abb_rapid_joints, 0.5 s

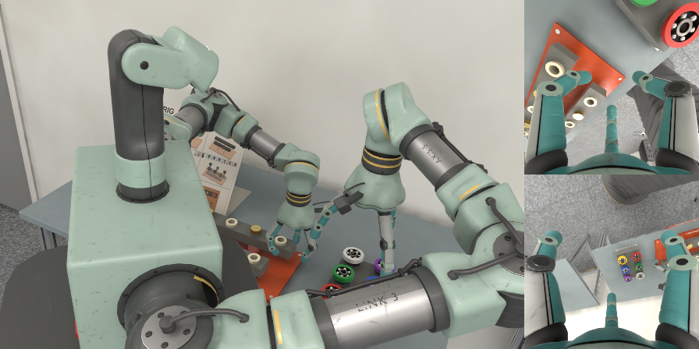R joints 104 11 -75 106 -118 129 143, 384 14 445, -1 0 -100, 0 100 0, 142, tips 0 -82 147, 71 41 147, -71 41 147. L joints 73 67 -94 115 -132 89 -39, 403 357 149, 0 0 -100, 45 -89 0, 68, tips 0 42 147, 36 -21 147, -37 -21 146. Torso joints 496. Base. Camera 6 -575 971, 26 81 -52, 96 -27 6
T_ROB_R: MoveAbsJ [103.7,10.9,-75.0,106.4,-117.9,128.6,143.4], vmax, fine, tool0;
T_ROB_R: g_MoveTo 142.1;
T_ROB_R: Set_thumb [0.0,-81.8,146.7];
T_ROB_R: Set_index [70.7,40.8,146.7];
T_ROB_R: Set_middle [-70.7,40.8,146.7];
T_ROB_L: MoveAbsJ [72.6,67.0,-94.0,114.8,-131.6,89.0,-39.0], vmax, fine, tool0;
T_ROB_L: g_MoveTo 68.1;
T_ROB_L: Set_thumb [0.0,42.2,146.6];
T_ROB_L: Set_index [35.9,-20.6,147.0];
T_ROB_L: Set_middle [-36.9,-21.1,146.3];
Set_torso [495.8];
Set_base [0.0,0.0,0.0];

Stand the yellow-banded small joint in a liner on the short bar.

T_ROB_R: MoveAbsJ [103.8,10.7,-74.8,106.7,-117.9,128.7,143.9], vmax, fine, tool0;
T_ROB_L: MoveAbsJ [72.5,67.3,-94.0,115.2,-131.6,88.9,-38.9], vmax, fine, tool0;
T_ROB_L: Set_thumb [0.0,41.8,146.9];
T_ROB_L: Set_index [36.2,-20.7,147.1];
T_ROB_L: Set_middle [-36.7,-21.0,146.7];
Set_base [64.4,-48.2,2.0];
